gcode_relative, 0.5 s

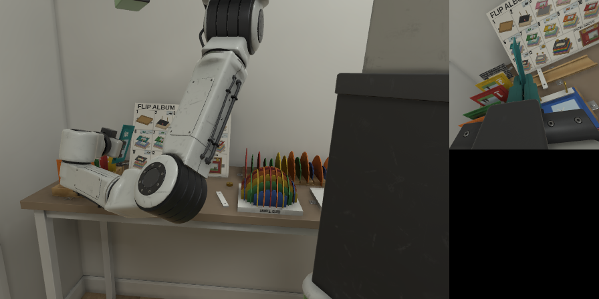R 684 193 155, 81 -53 -23, -58 -78 -25, 7. Base. Camera -217 330 372, 84 -49 -25, -49 -87 4

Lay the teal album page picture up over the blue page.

G91 G1 X-22.7 Y-8.2 Z-15.4 A-39.3 B20.8 C0.6 S0.1
